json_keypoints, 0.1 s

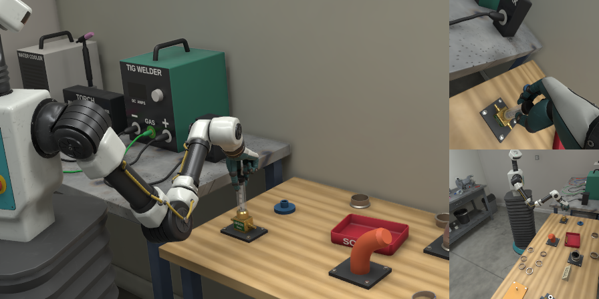R 550 -318 154, 0 1 -100, 100 -2 0, 16, tips 16 30 124, 24 59 125, 6 63 126, -10 40 60, -21 40 54. Base. Camera -1147 -957 916, 87 35 -34, 34 -94 -8
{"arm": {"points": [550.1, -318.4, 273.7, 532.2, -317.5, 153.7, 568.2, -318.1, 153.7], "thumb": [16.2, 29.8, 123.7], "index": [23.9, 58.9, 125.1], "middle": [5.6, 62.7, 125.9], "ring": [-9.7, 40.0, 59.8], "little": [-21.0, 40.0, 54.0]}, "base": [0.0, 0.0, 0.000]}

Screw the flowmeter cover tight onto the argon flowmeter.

{"arm": {"points": [551.3, -319.1, 273.4, 542.0, -314.1, 153.4, 560.2, -325.0, 153.4], "thumb": [16.0, 47.8, 117.7], "index": [21.8, 48.2, 121.2], "middle": [5.2, 49.1, 119.9], "ring": [-9.7, 41.1, 57.3], "little": [-20.8, 40.0, 53.0]}, "base": [-0.2, 0.0, -0.001]}
